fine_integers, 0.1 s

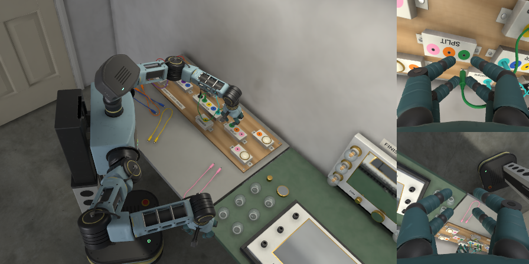R 310 -440 303, 5 13 -99, -92 40 0, 31, tips 19 -24 131, 19 24 131, -19 24 131, -19 -24 131. L 597 183 110, 19 18 -97, -68 73 0, 22, tips 19 19 131, 19 -19 131, -19 -11 130, -19 11 129. Base. Camera 137 -934 1500, 16 60 -79, 98 -17 7
30979,-44035,30290,-16567,25343,1176,3126,1852,-2360,13068,1857,2386,13104,-1857,2371,13090,-1857,-2403,13062,59724,18304,10987,-10578,26932,1429,2157,1852,1911,13090,1857,-1867,13088,-1857,-1146,12962,-1857,1106,12928,0,0,0

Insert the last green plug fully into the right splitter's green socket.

30963,-44029,30301,-16563,25340,1174,3139,1851,-2365,13065,1857,2441,13089,-1857,2397,13044,-1857,-2412,13057,59604,18338,9704,-10225,26898,1448,2172,1852,1866,13109,1857,-1898,13097,-1857,521,12180,-1857,-554,12155,10,0,-2
